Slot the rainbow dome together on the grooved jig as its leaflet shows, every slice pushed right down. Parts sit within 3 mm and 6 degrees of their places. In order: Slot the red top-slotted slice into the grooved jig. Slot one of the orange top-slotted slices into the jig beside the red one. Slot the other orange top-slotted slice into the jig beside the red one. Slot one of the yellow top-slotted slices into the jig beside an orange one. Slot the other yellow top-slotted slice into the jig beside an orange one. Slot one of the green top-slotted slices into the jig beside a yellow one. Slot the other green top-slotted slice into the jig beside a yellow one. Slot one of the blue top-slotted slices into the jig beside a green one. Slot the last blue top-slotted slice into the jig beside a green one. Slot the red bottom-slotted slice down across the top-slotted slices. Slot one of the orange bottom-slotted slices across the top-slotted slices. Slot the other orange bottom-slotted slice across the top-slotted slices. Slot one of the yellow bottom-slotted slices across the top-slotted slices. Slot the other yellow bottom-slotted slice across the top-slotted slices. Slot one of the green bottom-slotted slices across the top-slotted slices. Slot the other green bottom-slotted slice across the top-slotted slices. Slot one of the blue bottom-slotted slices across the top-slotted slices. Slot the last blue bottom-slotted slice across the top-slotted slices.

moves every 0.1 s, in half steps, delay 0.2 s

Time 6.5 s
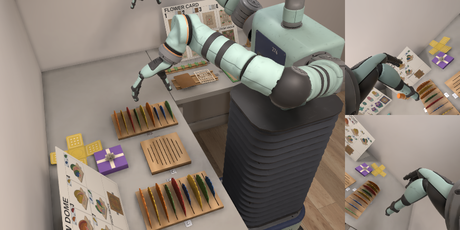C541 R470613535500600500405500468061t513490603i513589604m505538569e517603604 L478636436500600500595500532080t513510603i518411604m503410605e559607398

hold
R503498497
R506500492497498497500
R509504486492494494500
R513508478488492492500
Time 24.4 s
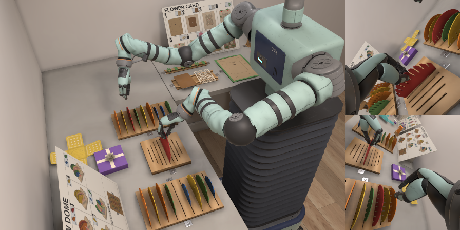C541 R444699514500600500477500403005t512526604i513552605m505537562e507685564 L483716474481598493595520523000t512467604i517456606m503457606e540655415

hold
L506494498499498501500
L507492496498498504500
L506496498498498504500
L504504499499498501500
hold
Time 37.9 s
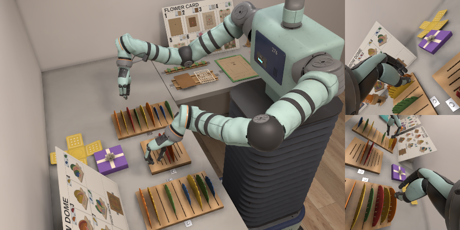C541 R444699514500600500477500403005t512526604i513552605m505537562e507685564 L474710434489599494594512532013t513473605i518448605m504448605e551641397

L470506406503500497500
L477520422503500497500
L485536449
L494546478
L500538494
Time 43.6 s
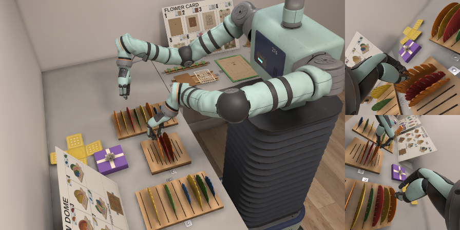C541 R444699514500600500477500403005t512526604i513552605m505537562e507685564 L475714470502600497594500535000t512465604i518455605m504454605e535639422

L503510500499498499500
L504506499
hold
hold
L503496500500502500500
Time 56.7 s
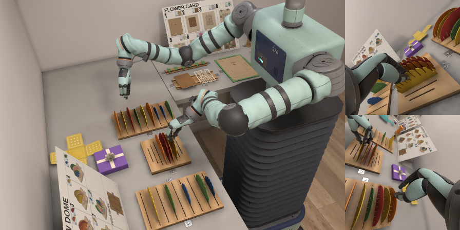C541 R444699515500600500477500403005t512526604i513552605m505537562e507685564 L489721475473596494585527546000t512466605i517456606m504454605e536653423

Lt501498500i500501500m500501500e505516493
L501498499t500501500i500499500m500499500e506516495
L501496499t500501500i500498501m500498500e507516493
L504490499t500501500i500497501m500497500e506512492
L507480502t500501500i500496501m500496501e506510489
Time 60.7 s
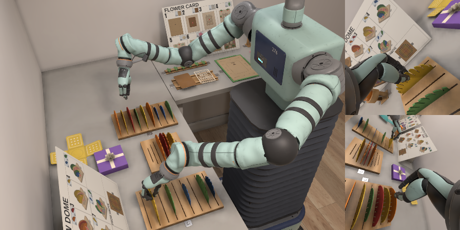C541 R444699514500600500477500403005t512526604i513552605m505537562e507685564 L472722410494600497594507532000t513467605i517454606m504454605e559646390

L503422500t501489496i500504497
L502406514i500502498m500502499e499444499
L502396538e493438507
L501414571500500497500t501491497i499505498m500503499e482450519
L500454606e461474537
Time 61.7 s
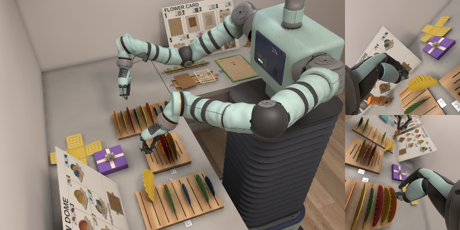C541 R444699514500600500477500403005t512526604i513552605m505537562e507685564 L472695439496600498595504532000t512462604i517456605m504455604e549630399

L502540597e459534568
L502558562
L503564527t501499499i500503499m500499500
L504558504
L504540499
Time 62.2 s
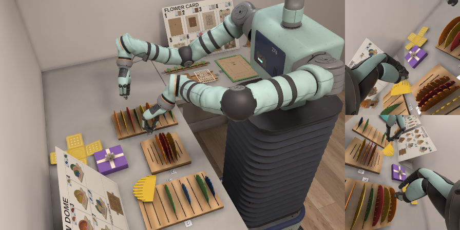C541 R444699515500600500477500403005t512526604i513552605m505537562e507685564 L471703468498600499595503533000t512462604i517456605m504455604e536635418

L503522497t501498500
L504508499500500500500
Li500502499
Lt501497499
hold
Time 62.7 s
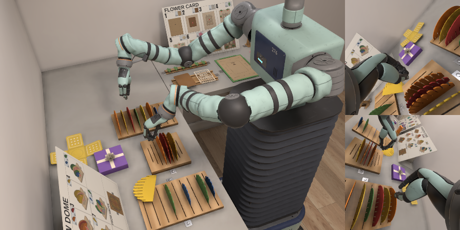C541 R444699514500600500477500403005t512526604i513552605m505537562e507685564 L472714469498600499595503533000t512464604i518456605m504454604e536642420

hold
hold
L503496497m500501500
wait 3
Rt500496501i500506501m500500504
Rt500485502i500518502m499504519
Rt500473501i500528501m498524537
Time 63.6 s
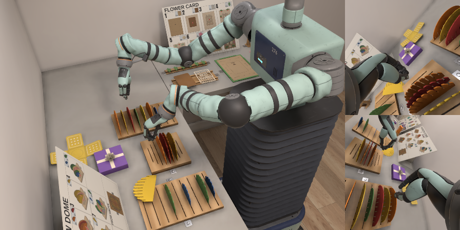C541 R444699514500600500477500403005t512526604i513552605m505537562e507685564 L472714469498600499595503533000t512463604i518456605m504455605e536642420

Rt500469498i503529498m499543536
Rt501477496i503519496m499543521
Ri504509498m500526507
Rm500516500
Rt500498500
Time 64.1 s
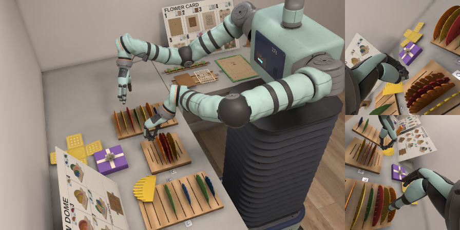C541 R444699514500600500477500403072t513495605i515584606m503574605e507685564 L472714469498600499595503533000t512463604i518456605m504455605e536642420

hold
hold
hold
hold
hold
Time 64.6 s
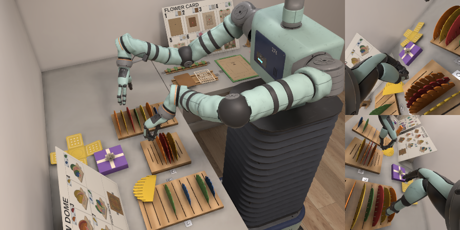C541 R444699514500600500477500403081t513490603i518589604m503590605e507685564 L472714469498600499595503533000t512463604i518456605m504455605e536642420

hold
Rt500504501i500497501m500498500 L502494493
Rt500511501i500491501m500493500 L501490486t501505502i500496502m500494502
Rt500515501i500486501m500487500 L500486482t500525504i501477504m499480504
Rt500513500i500488500m500487500 L500484476t500542500i501465501m500463502
Rt500511500i500490500m500488501 L498484470500502500500t501540497i499464497m500464499
Rt499512500i500489500m500488500 L495486464499506499500i499476496
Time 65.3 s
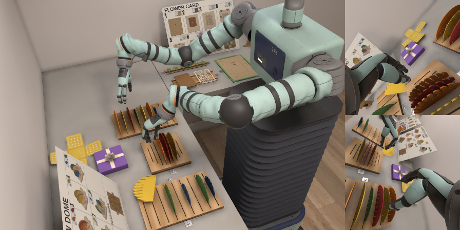C541 R444699514500600500477500403064t513502605i518577606m503580605e507685564 L471712465498600499595503532023t512478607i519442609m503442608e536641418

Rt500513500i500489500m500488500 L493488456496508496500m500489497
Rt500512500i500489500m500488500 L492492448493512495500t500504499
Rt500503499i500497499m500499499 L489498445493518495500
Rt501515496i500489497m500495498 L488502444492520494500e514498477
Rt500502500i500496500m500495500 L489504443492520494500e511496482
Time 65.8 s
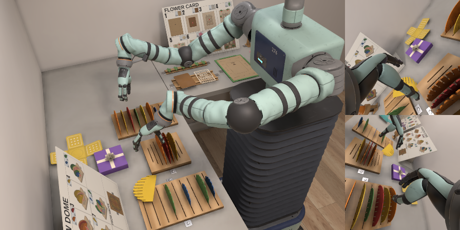C541 R444699514500600500477500403029t513519605i518561606m504562605e507685564 L469710454500600495597501524080t513510603i518413605m503411605e540639411

Rt501509498i500493499m500496500 L488504444492520494500
Rt499495502i500502501m500500501 L489504448492520494500
Rt500500501i500499500m500499500 L490506453490518495500
Rt501511497i500492498m500495499 L491512460493514495500
Rt500498500i500502500m500498500 L494516466495512497500
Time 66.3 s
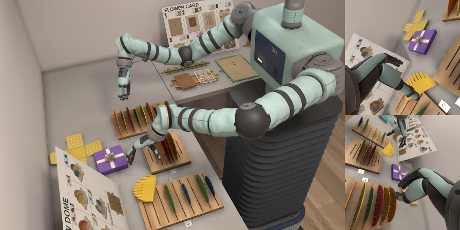C541 R444699514500600500476500403019t513525604i518555605m504559605e507685564 L465712438505599487600496505080t513511603i518413605m503410605e543638406

Ri500504501 L496520474496508498500
L498522483497506500500
L499520493
L502520496
L502520496500500500500
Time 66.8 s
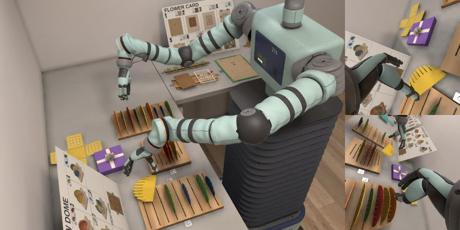C541 R444699514500600500477500403020t513523604i518556605m504556605e507685564 L463718430506598482600493496080t513511603i518413605m503410605e544642405

L500520497
L500522497
L503526497
L504530496
L503532495
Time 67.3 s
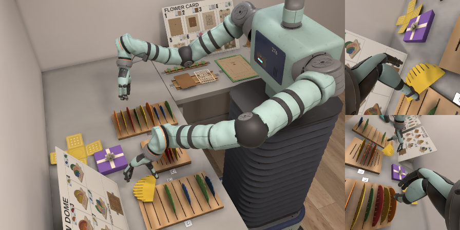C541 R444699514500600500477500403021t513523604i518556605m504556605e507685564 L463725429506598482600493496080t513511603i518413605m503410605e544647406

L503528495
L504524496
L504518496
L504514496
L503512497
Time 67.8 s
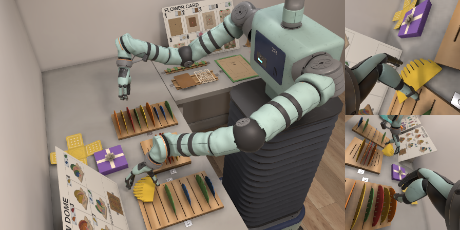C541 R444699514500600500477500403021t513523604i518556605m504556605e507685564 L463733428506598482600493496080t513511603i518413605m503410605e544653408

L504508499
hold
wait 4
L503496503
Le494496508
hold
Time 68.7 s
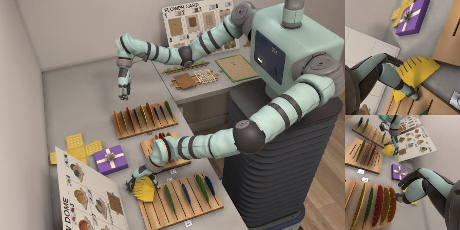C541 R444699514500600500477500403021t513523604i518556605m504556605e507685564 L463736427506598482600493496080t513511603i518413605m503410605e544655408

hold
hold
L501500499
L501502499
L501502499
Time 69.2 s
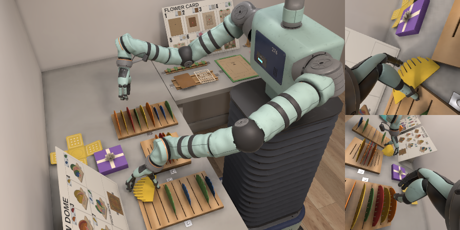C541 R444699514500600500477500403021t513523604i518556605m504556605e507685564 L463736428506598482600493496080t513511603i518413605m503410605e544654409

L501500499
hold
hold
Lt500497501i500502500m500503500
Lt500494501i500504500m500505500
Li500503500m500506500
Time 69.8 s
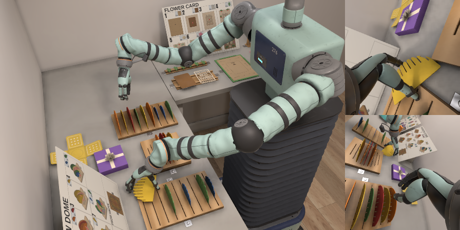C541 R444699514500600500477500403021t513523604i518556605m504556605e507685564 L463737427506598482600493496080t513511603i518413605m503410605e543655409

Lt500495500i500500499m500506500
Lt500499500i500494498m500506500
Lt500499501m500506500
Lm500505500
Lt500495501i500497499m500500501
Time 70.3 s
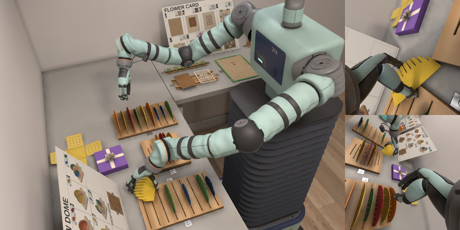C541 R444699514500600500477500403021t513523604i518556605m504556605e507685564 L463737427506598482600493496076t513507604i518417606m503420605e543655409

Lt500491501i500499500m500501500
Lt500490501i500501500m500502500
Lm500504500
Li500502501
Li500502501m500505500
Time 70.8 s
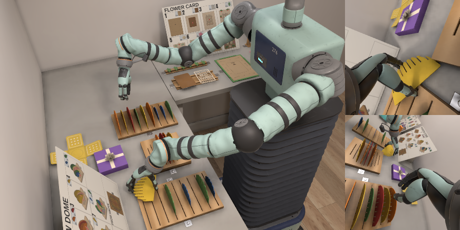C541 R444699514500600500477500403021t513523604i518556605m504556605e507685564 L463737427506598482600493496073t512504604i518416606m503420605e543655409

hold
hold
L503490500
L503482500
L504474496
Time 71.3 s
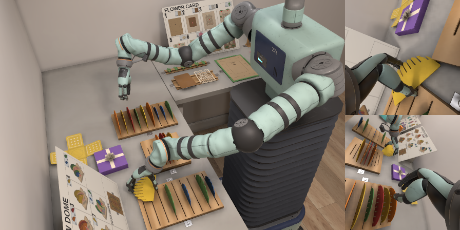C541 R444699514500600500477500403021t513523604i518556605m504556605e507685564 L463737427506598482600493496072t513504604i518417606m503420605e543655409

L506472495
L506474495
L505478493
hold
hold
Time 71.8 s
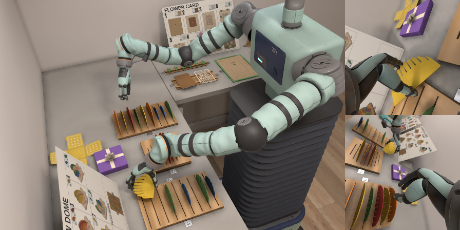C541 R444699514500600500477500403021t513523604i518556605m504556605e507685564 L463731426506598482600493496072t513504604i518417606m503420605e544651406

L503496500
hold
L503494500
R504496496497504497500 L504486499
R508494491496508493500 L506474500
R511494488495512491500 L504458502
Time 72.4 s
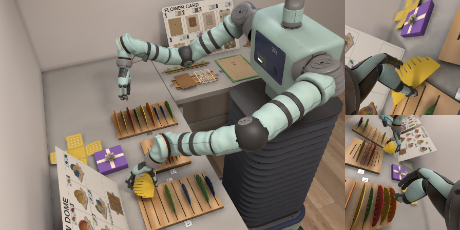C541 R444699514501600500476500403021t513523604i518556605m504556605e507685564 L464730426506598482600493496072t513504604i518417606m503420605e545650406

R512494484494514490500 L505442503
R514492480491516487500 L510428505501498504500
R516490475490520482500 L511422509501496510500
R517492474490522482500 L515436514502494520500e516464478
R517492477490522482500 L517454519501492528500
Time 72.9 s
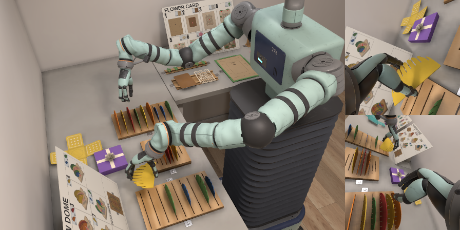C541 R447698509511599493463497407021t513523604i518556605m504556605e508686563 L465715427503598482600496497072t513504604i518417606m503420605e547642402

R517492477488522481500 L518472524501492531500
R517492474487522482500 L518484524502492533500
R517492474488522484500 L517488522504492534500
R517492477490522482500 L516488524504490534500
R517494477488522481500 L516488524502490533500
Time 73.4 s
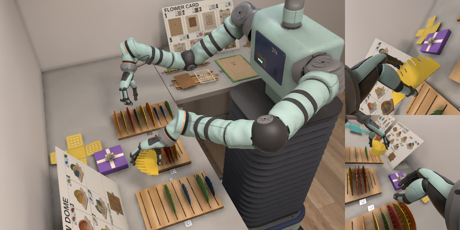C541 R452696502526594478443497418021t513523604i518556605m504556605e510689561 L468706432477596483597524504072t513504604i518417606m503420605e552640395

R517494474488522481500 L516490524501492534500
R517492474490522482500e514512482 L516492524502492536500
R517492477490522482500e515514481 L516492524502492536500
R517494477488522484500 L516490524501490534500
R519494476488522484500 L516492524501490534500e502552517
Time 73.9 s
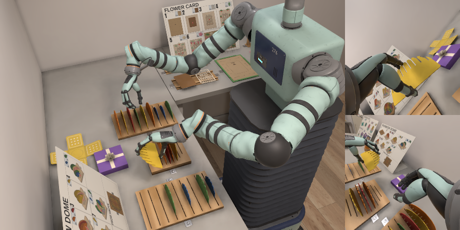C541 R456695494536586463427501432021t513523604i518556605m504556605e513692558 L471702439449584482583554513072t513504604i518417606m503420605e556652393

R519494476488522481500 L515492526502490536500e500552521
R519494476488522481500 L515492526504490534500
R519492476490522482500e510510499 L514494525502492533500
R519492476490520482500e508506509 L513492523501492534500
R518494478490520482500e511508504 L514492522501490534500i499502500m501504500
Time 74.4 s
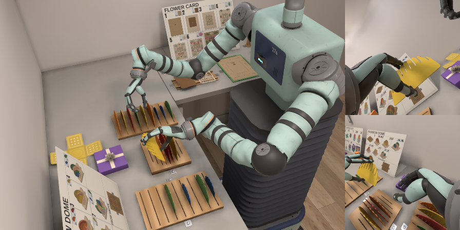C541 R461693487540574446414509449021t513523604i518556605m504556605e518697555 L474699445427564478560577521072t513504604i518417606m503420605e557666398

R518494478490522482500e511510504 L516492524501490534500
R517494480490520485500e505508509 L514494522501492531500
R514496482491516487500e505506503 L512494519501492526500
R511496485492512488500 L509494516500494521500
R511494488495510491500 L508494512500496518500
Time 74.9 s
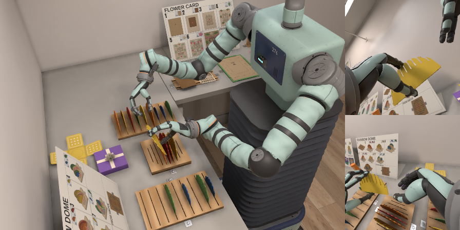C541 R466692480539562432408519465021t513523604i518556605m504556605e521699557 L476696451413539472533591526072t513504604i518419607m503421605e558680406

R509496492496508496500 L505494509501496513500
R507496493496506496500e500500506 L504496507501496510500
R504496496 L504496504
hold
L503498500
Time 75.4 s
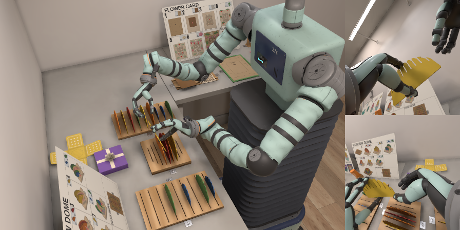C541 R467691477537556426407525472021t513523604i518556605m504556605e522700557 L477695454409527468519594528072t513504604i518419607m503421605e559686412

hold
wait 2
R504504489499496499500
R507512478499494496500
R510514472500494497500e495494494
R512516471499496499500e493494504
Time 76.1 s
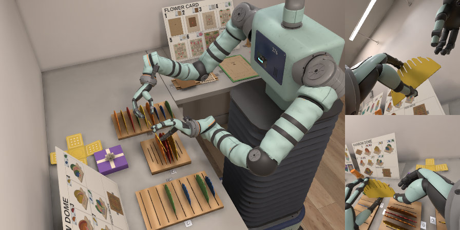C541 R467692476538555426408525471021t513523604i518556605m504556605e522700556 L478695454409527468519594528072t513504604i518419607m503421605e559686412

R513514478e499498501
R509508486
R507502493
hold
hold
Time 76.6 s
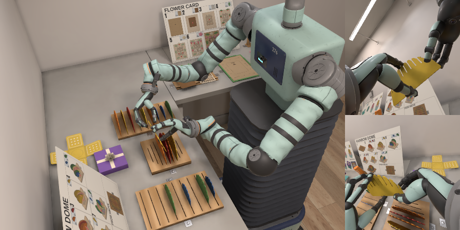C541 R470697469542554427409527468021t513523604i518556605m504556605e522699556 L478695454409527468519594528072t513504604i518419607m503421605e559686412

hold
Rt500505500i500495500m500496500
hold
Ri500495500m500495500
Rt500504500i500495500m500495500
Ri500495500m500496500
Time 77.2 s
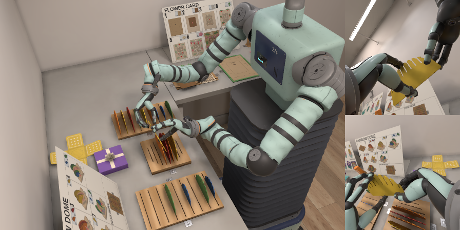C541 R470697469542554427409527468013t513526604i518552605m504553605e522700555 L478695454409527468519594528072t513504604i518419607m503421605e559686412

Rt500503500i500495500m500495500
Rt500504500i500494500m500495500
Ri500495500m500495500
Rt500504500m500495500
Rt500501500m500500499 Lt500491501i499499500m501504500
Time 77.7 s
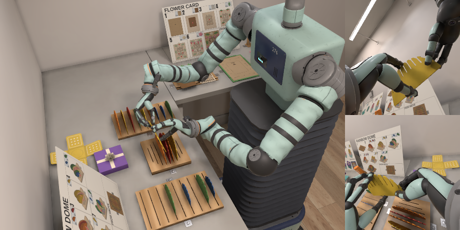C541 R470697469542554427409527468002t513531604i518545606m504546605e522700555 L478695454409527468519594528072t513504604i518419607m503421605e559686412

Rt500505498i499495498m500500499
Rt501508497i499494498m500499499
Rm500498499
Ri500493497
Rm500497499
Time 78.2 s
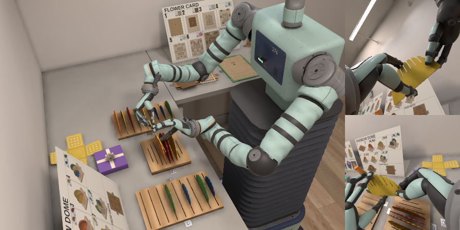C541 R470697469542554427409527468000t513533604i517543606m503544605e522700555 L478695454409527468519594528072t512503604i517416606m504420605e559686412

Rt500508498
Ri499494498m500498500
Lt500496501m500502500
Lt501500500i500499500m500501500
Lt500501500m500499500
Lt500501500i500498499m500498500
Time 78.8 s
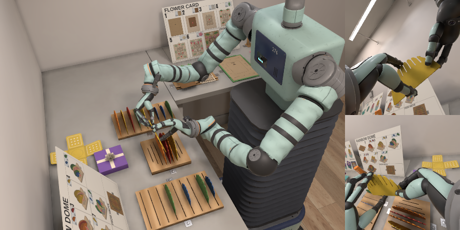C541 R470697469542554427409527468000t513533605i518543606m503544605e522700555 L478695454409527468519594528072t512503604i517416606m504420605e559686412

Lt500502500m500497500
Lt500502500m500497500
Lt500506499i500496499m500492500
Lt500504499i500493498m500494500
hold
hold
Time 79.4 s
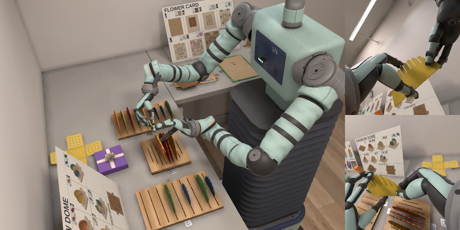C541 R470697469542554427409527468000t513533605i518543606m503543605e522700555 L478695454409527468519594528080t512509604i517417606m503414605e559686412

L507496502i500499500
L518492505
L528488510
L535486512
Rm500497498 L535488512
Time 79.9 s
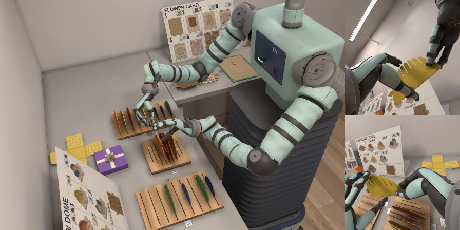C541 R470697469542554427409527468000t513533605i518543606m503544605e522700555 L479695454409528468519594528080t512511603i517411604m503411605e559687412

L528490507
L517492504e500498497
hold
hold
hold
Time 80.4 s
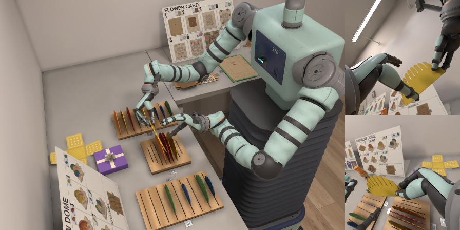C541 R470697469542554427409527468000t513532605i518543606m503543605e522700555 L487693457409528468519594528080t512511603i517411604m503411605e562688411

hold
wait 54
Rt500509496i499495498
hold
hold
hold
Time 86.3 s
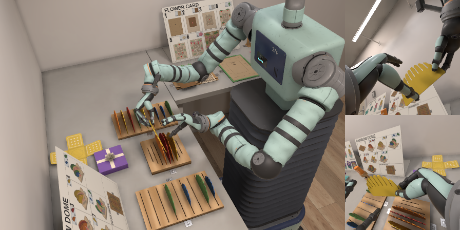C541 R470697469542554427409527468000t513533604i518543606m503543605e522700555 L486693457409527468519594528080t512511603i517411604m503411605e562688411

hold
hold
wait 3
L500494500502502496500t500493501i500506501m500502500
L499490499505502490500t500487501i500511501m500508500
L497484497508504482500t500485501i500514501m500512500
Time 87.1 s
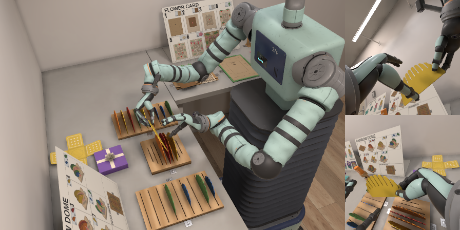C541 R470697469542554427409527468000t513533604i517543606m503543605e522700555 L486693457409527468519594528080t512511603i517411604m503411605e562688411

L496480496511506477500t500487500i500512500m500512500
L493476493515506471500t500488500i500512500m500512500
L492474494515506468500t500487500i500511500m500512500e491472478
L492474494515506468500t500486500i500512500m500512500e490470480
L492474494515506468500t500489500i500511500m500512500e493472483
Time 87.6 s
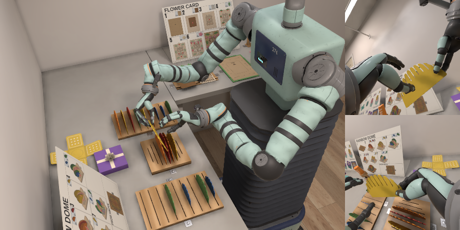C541 R470697469542554427409527468000t513533604i517543606m503543605e522700555 L485689456415547475537586535051t512492604i517429605m503426605e562684407

L491472492513506467500t500497500i500506500m500511500
L491474492513508467500t500497500i500504500m500506500
L492476494513506470500t500499500m500500499
L492478494515506471500t501494499i500505499m500501499e488474492
L493482495513506475500t500499500i500501500m500501500e488472489
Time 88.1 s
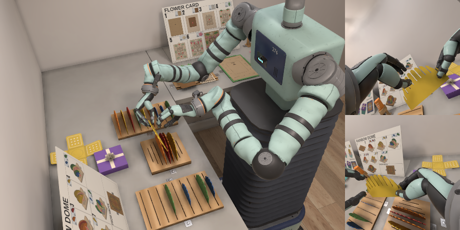C541 R470697469542554427409527468000t513533604i517543606m503543605e522700555 L482684454433574489564564542023t512479605i517443606m503443606e560677402

L493486495510504478500t501496499i500503499m500503500
L493490495508504482500t500501500i500498500m500501500
L495492497507504486500
L496494498507502486500
L497494500505502488500
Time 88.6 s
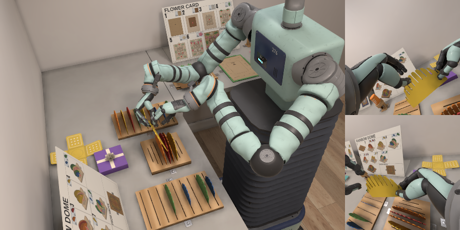C541 R470697469542554427409527468000t513533604i517543606m503543605e522700555 L480681453452587501578543545017t513475604i517447605m503445605e557671400

L497494500505502490500
L497496497505502490500
L497496497504502489500
L497496500505502490500
L497496500506502489500
